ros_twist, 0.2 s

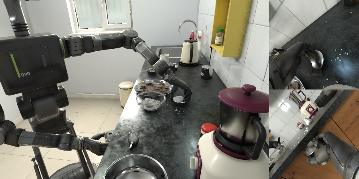R 363 220 854, 3 100 -9, 100 -3 0, 68, tips 15 6 124, 20 88 125, 4 89 125, -13 89 121, -28 89 109. L 411 632 934, 1 1 -100, -58 -82 -2, 72, tips 15 -2 124, 22 -89 125, 4 -89 125, -13 -82 121, -28 -84 109. Camera 980 -40 1410, -76 50 -42, 57 82 -6

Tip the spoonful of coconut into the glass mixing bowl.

right_twist: {linear: {x: 0.000, y: 0.000, z: 0.000}, angular: {x: 0.00, y: 0.00, z: 0.00}}
right_gripper: {position: 0.053}
right_thumb: {thumb_x: 0.000, thumb_y: 0.000, thumb_z: 0.000}
right_index: {index_x: 0.000, index_y: 0.000, index_z: 0.000}
right_middle: {middle_x: 0.000, middle_y: 0.000, middle_z: 0.000}
right_ring: {ring_x: 0.000, ring_y: 0.000, ring_z: 0.000}
right_little: {little_x: 0.000, little_y: 0.000, little_z: 0.000}
left_twist: {linear: {x: -0.036, y: 0.026, z: -0.003}, angular: {x: -0.01, y: -0.06, z: 0.09}}
left_gripper: {position: 0.057}
left_thumb: {thumb_x: 0.000, thumb_y: 0.000, thumb_z: 0.000}
left_index: {index_x: 0.000, index_y: 0.000, index_z: 0.000}
left_middle: {middle_x: 0.000, middle_y: 0.000, middle_z: 0.000}
left_ring: {ring_x: 0.000, ring_y: 0.000, ring_z: 0.000}
left_little: {little_x: 0.000, little_y: 0.000, little_z: 0.000}
